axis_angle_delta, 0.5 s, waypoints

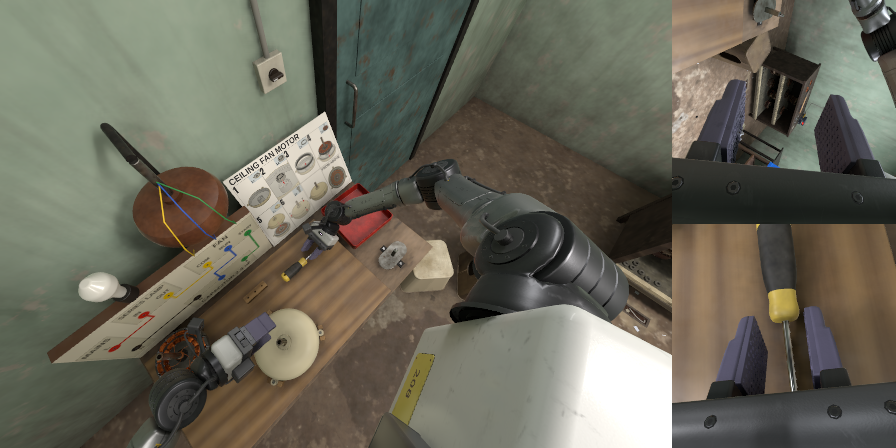R 423 -250 854, 19 80 -57, 97 -24 0, 32. L 340 5 1095, -20 -86 -46, -10 -45 89, 55. Base. Camera 193 -52 1674, 23 -37 -90, -85 -53 0

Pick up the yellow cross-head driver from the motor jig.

right position: 0.0 0.2 -1.7; rotation: -0.63 -0.03 -0.77 0.2; gripper: 0.0
left position: 0.0 0.0 0.0
base: 0.0 0.0 0.0
